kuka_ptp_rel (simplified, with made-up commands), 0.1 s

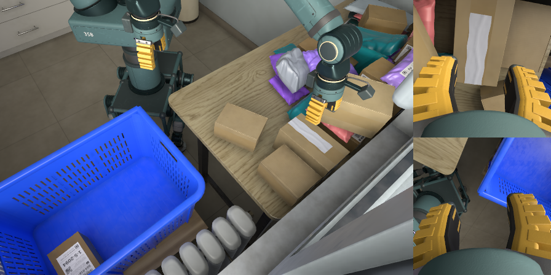R joints -40 56 12 71 -25 71 -23, 475 240 554, 0 0 -100, 99 -12 0, 51. L joints 42 45 -8 53 -9 55 2, 528 704 462, 16 17 -97, 72 -70 0, 51. Torso joints 111. Camera 1010 447 1021, -54 -6 -84, -13 99 1

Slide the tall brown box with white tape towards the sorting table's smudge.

R: PTP_REL {A1 -0.16, A2 0.36, A3 0.21, A4 -0.55, A5 -0.10, A6 0.33, A7 -0.67}
R: GRIP(50.0)
L: PTP_REL {A1 0.13, A2 0.83, A3 0.07, A4 -1.57, A5 0.10, A6 0.73, A7 -0.15}
L: GRIP(49.9)
